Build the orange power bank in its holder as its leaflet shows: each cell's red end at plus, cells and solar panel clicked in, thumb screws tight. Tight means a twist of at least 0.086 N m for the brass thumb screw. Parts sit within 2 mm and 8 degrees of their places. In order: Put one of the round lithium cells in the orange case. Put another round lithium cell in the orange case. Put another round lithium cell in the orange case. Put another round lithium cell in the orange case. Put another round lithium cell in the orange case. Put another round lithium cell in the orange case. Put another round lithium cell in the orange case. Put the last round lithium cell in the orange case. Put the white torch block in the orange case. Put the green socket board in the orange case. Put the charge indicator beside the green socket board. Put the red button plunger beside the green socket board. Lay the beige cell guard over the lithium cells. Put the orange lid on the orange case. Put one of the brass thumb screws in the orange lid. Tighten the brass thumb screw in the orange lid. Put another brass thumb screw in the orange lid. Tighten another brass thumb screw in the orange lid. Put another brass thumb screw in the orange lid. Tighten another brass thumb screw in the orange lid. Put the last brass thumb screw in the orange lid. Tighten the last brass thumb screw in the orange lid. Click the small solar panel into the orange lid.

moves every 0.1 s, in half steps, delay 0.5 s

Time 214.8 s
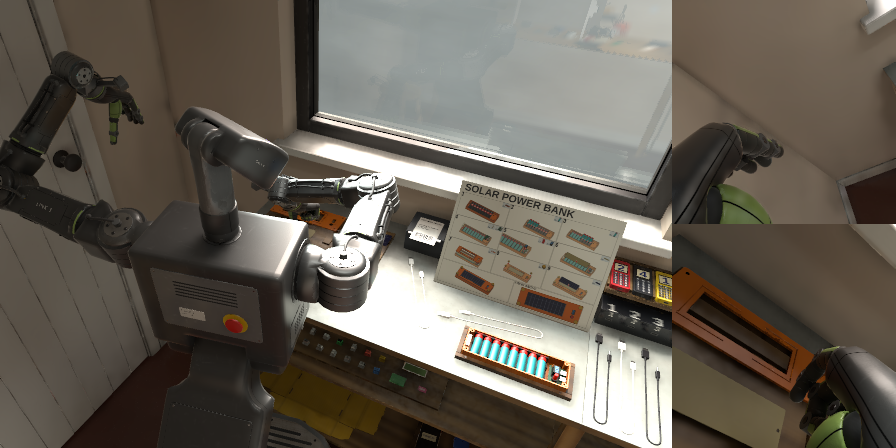C539 R474739551504600501549497587032t516514609i515579609m506544575r490540566l478539560e520670490 L362655540500600499477499403096t515512623i521394624m504394625r487393622l472396602e324655469

hold
R503498497
hold
R504498496
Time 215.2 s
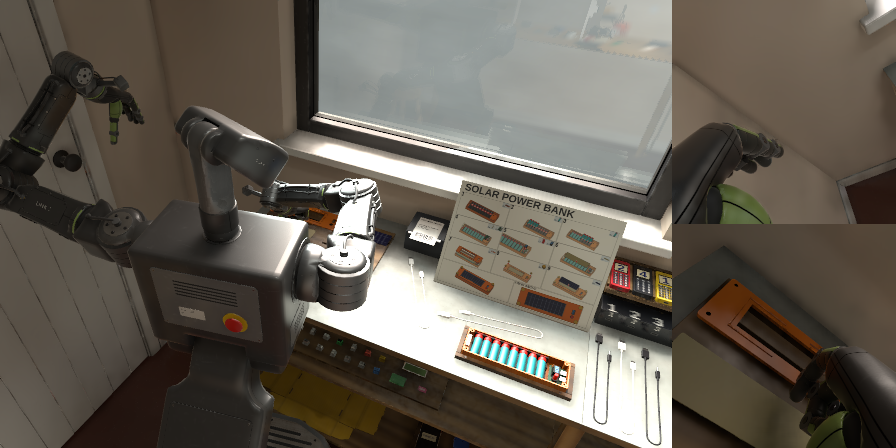C539 R469745556503600502545496589032t516514609i515579609m506544575r490540566l478539560e515673490 L362655540500600499477499403096t515512623i521394624m504394625r487393622l472396602e324654469

R506498494
hold
hold
R500496497
R499498499
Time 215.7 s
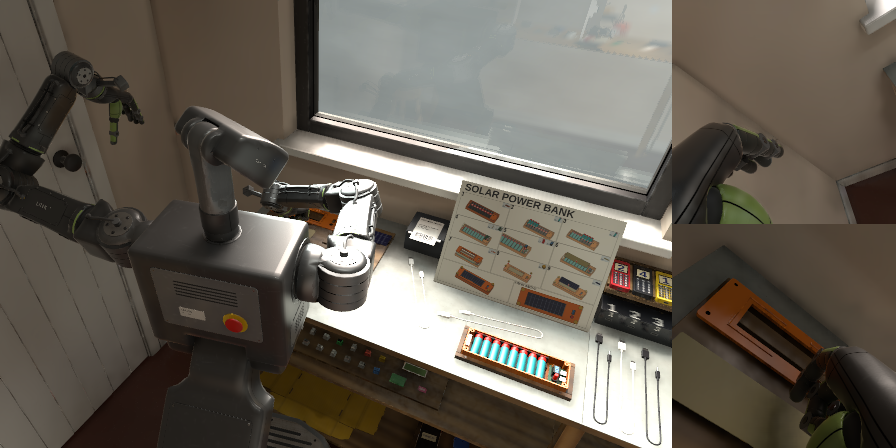C539 R469745556503600503545496589032t516514609i515579609m506544575r490540566l478539560e516673490 L362655540500600499477499403096t515512623i521394624m504394625r487393622l472396602e324655469

R492504509e483516500
R483512520e470530499
R483518520e470538496
R489524514e477542492
R496516507e483530495
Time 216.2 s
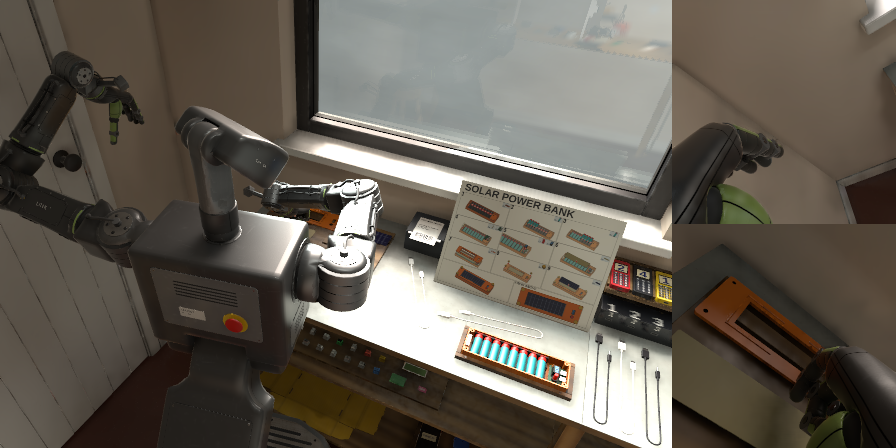C539 R469745556503600503545496589032t516514609i515579609m506544575r490540566l478539560e516673490 L362655540500600499477499403096t515512623i521394624m504394625r487393622l472396602e324655469

hold
R501498499
hold
hold
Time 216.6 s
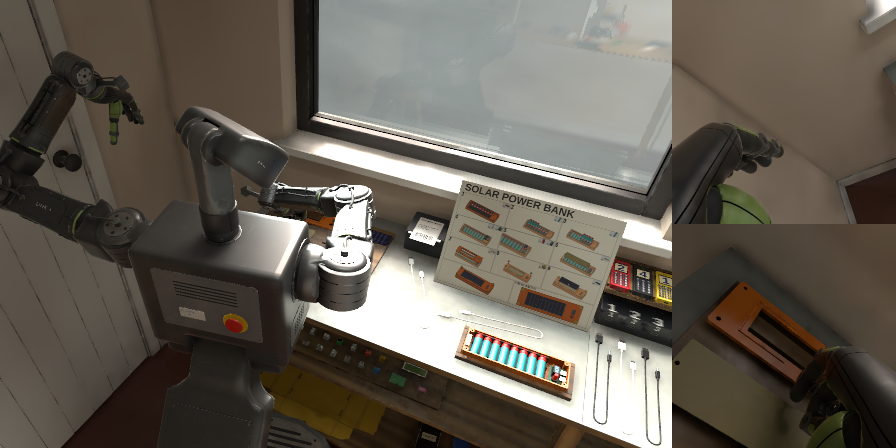C539 R466749559503600502545496589032t516514609i515579609m506544575r490540566l478539560e511680489 L362655540500600499477499403096t515512623i521394624m504394625r487393622l472396602e324655469

hold
hold
R500498497
hold
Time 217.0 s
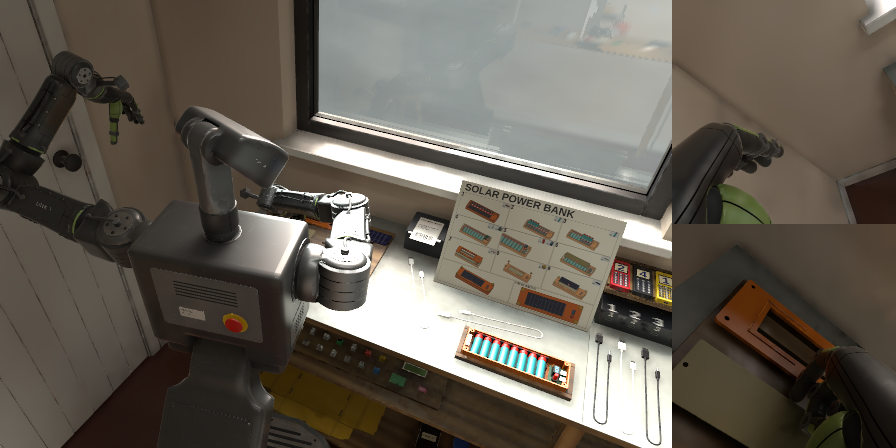C539 R466751560503600503545496589032t516514609i515579609m506544575r490540566l478539560e510682489 L362655540500600499477499403096t515512623i521394624m504394625r487393622l472396602e324655469

hold
Rt501504498i501497498
Rt501505498i501495498
R500496497t500504498i500499499
Rt500501501i500499501m500500499
Rt499502501i500497500m500500497r500500498l501500498
Rr500500497
Rt501504499i501495498m500500497l501500497
Rm500500497r500500497
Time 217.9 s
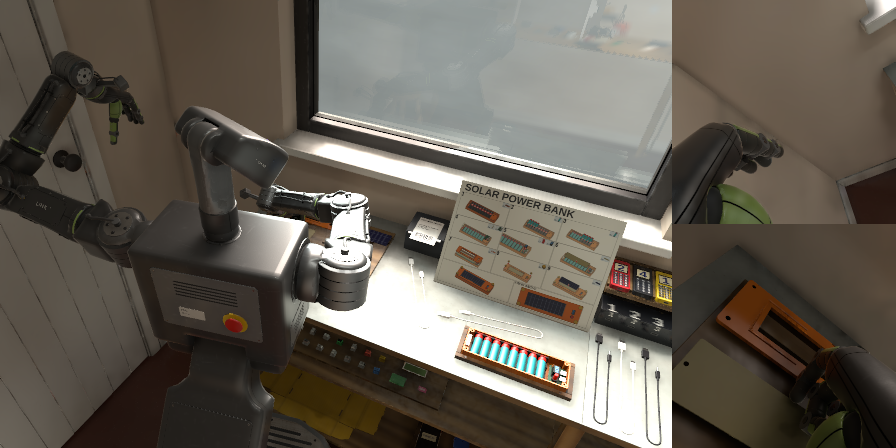C539 R466750560503600503544496589029t516517607i516578608m506544575r490540566l478539560e510681489 L362655540500600499477499403096t515512623i521394624m504394625r487393622l472396602e324655469

Rm500500497l500500498
Rt500503499m500500497r500501498l500500498
R501494499r500501498l500501498
R501484499e501504499
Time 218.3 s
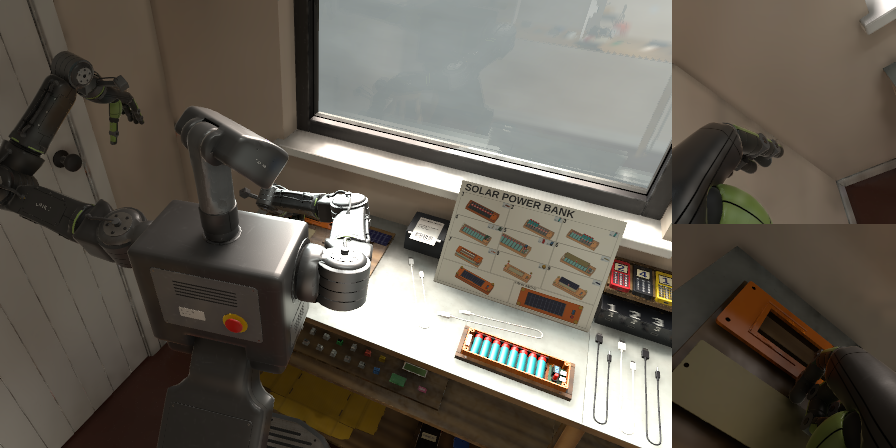C539 R465750560503600503545496589028t516517608i516577608m506544571r490540564l479539557e510681489 L362655540500600499477499403096t515512623i521394624m504394625r487393622l472396602e324655469

R501484499
R503492497
hold
hold
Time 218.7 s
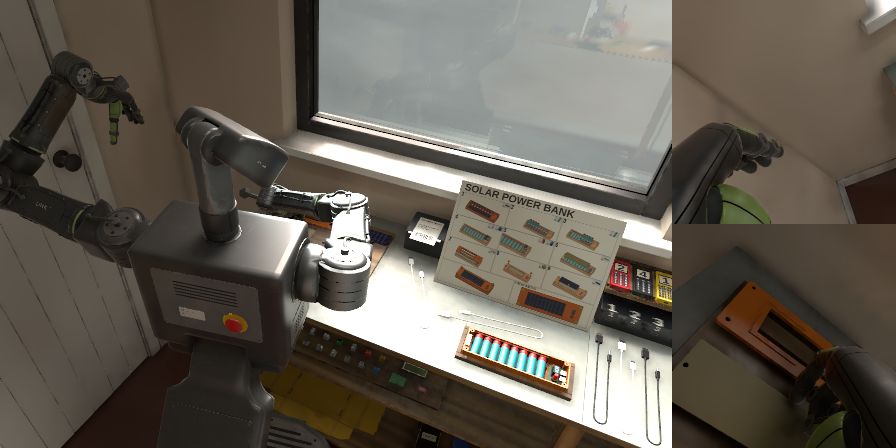C539 R465750560503600502544496589028t516517607i516577608m506544568r490541561l479540555e510681489 L362655540500600499477499403096t515512623i521394624m504394625r487393622l472396602e324655469

R506474494e511502497
R513446490e524506495
R527428478e544500492
R541428464e562484491
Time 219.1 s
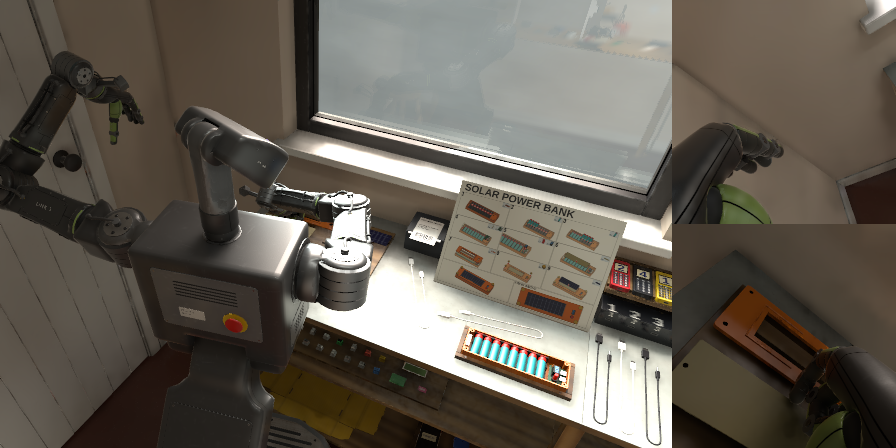C539 R465748560503600503544496589028t516517607i516577608m506544568r490541560l479540554e511682489 L362655540500600499477499403096t515512623i521394624m504394625r487393622l472396602e324655469

R566448441e590482479
R588476421e609494463
R599494413e614498449
R602498410e611498438
